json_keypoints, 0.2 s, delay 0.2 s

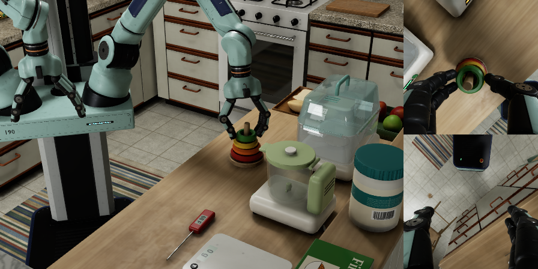R 532 19 241, 0 0 -100, 0 100 0, 152, tips 0 -92 177, 15 90 178, -15 90 178. L 523 590 103, 17 4 -98, 1 -100 -4, 58, tips 0 41 177, 15 -39 178, -15 -40 178. Camera 1975 208 939, -86 14 -49, 18 98 -3
{"right": {"points": [531.6, 18.8, 360.7, 531.4, -67.6, 240.9, 531.7, 104.7, 240.6], "thumb": [0.0, -91.8, 176.7], "index": [15.2, 90.1, 178.2], "middle": [-15.2, 90.2, 178.2]}, "left": {"points": [502.3, 584.7, 220.7, 523.3, 551.0, 101.0, 522.5, 628.6, 104.2], "thumb": [0.0, 40.8, 177.0], "index": [15.2, -38.8, 178.4], "middle": [-15.2, -39.9, 178.2]}}

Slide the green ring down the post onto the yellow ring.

{"right": {"points": [531.6, 19.0, 360.7, 531.5, -67.5, 241.0, 531.6, 104.8, 240.5]}, "left": {"points": [498.0, 584.3, 229.0, 519.2, 540.1, 108.9, 518.2, 638.6, 112.9], "thumb": [0.0, 52.5, 177.0], "index": [15.2, -51.1, 178.4], "middle": [-15.2, -52.2, 178.2]}}
